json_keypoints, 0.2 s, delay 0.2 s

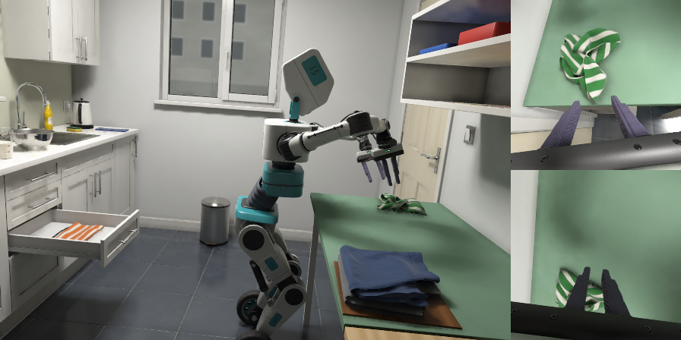R 530 -144 972, 34 0 -94, -94 1 -34, 24. L 567 239 903, 28 -53 -80, -96 -12 -26, 61. Base. Camera -88 -1929 1353, 0 98 -20, 100 2 7
{"right": {"points": [488.7, -143.5, 1084.8, 550.6, -143.9, 979.6, 509.5, -143.6, 964.6]}, "left": {"points": [533.3, 303.2, 998.7, 528.4, 234.4, 892.5, 606.3, 243.9, 913.8]}, "base": [0.0, 0.0, 0.000]}

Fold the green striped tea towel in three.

{"right": {"points": [488.8, -143.4, 1084.7, 550.6, -143.8, 979.6, 509.5, -143.6, 964.5]}, "left": {"points": [543.1, 347.7, 960.0, 531.3, 262.6, 866.3, 613.1, 274.0, 883.6]}}
